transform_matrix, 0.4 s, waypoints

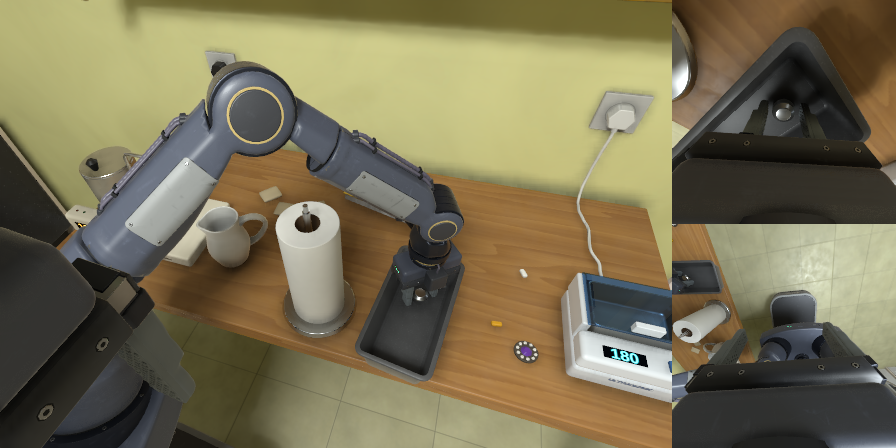R 370 75 485, 0 0 -100, 0 -100 0, 110. L 455 535 23, 0 0 -100, 76 65 0, 44. Camera 484 99 675, -28 62 -73, 93 36 -5
right matrix: 1.000 0.000 -0.003 0.370 0.000 -1.000 -0.002 0.075 -0.003 0.002 -1.000 0.485; gripper: 0.110
left matrix: -0.652 0.759 0.000 0.455 0.759 0.652 -0.002 0.535 -0.001 -0.002 -1.000 0.023; gripper: 0.044

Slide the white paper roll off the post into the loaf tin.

right matrix: 1.000 0.000 -0.001 0.370 0.000 -1.000 -0.001 0.075 -0.001 0.001 -1.000 0.485
left matrix: -0.324 0.946 -0.018 0.445 0.944 0.325 0.057 0.531 0.060 0.002 -0.998 0.123; gripper: 0.084
